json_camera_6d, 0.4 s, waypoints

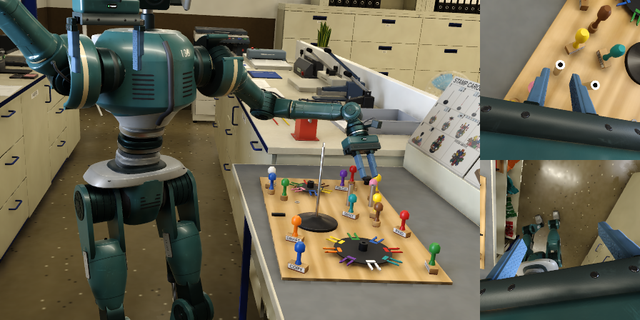R -247 -178 995, -5 95 30, -80 14 -58, 110. L 400 43 1658, 18 93 -31, -93 6 -35, 32. Base. Camera 621, 5 -95 -30
{"right": {"position": [-0.247, -0.178, 0.995], "rotation": [0.598, 0.271, -0.754, -0.799, 0.138, -0.585], "gripper": 0.110}, "left": {"position": [0.400, 0.043, 1.658], "rotation": [0.311, -0.356, -0.881, -0.933, 0.062, -0.355], "gripper": 0.032}, "base": [0.000, 0.000, 0.000]}

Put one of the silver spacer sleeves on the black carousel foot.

{"right": {"position": [-0.247, -0.178, 0.995], "rotation": [0.598, 0.271, -0.754, -0.799, 0.139, -0.585], "gripper": 0.110}, "left": {"position": [0.410, 0.086, 1.644], "rotation": [0.320, -0.348, -0.881, -0.929, 0.065, -0.363], "gripper": 0.032}, "base": [0.000, 0.000, 0.000]}
